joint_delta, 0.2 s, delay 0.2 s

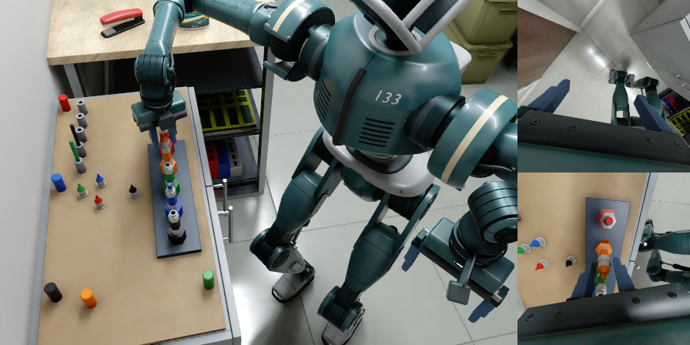R joints 88 83 -90 126 -91 89 147, 342 -348 134, 0 0 -100, -97 26 0, 32. L joints -2 110 22 130 -61 92 -136, 298 320 277, 0 0 -100, 0 -100 0, 110. Torso joints 376. Base. Camera 751 322 939, -48 -43 -77, -70 71 4

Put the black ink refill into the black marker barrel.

R551499498499533536500500 L501499500500500500500500 B500500500
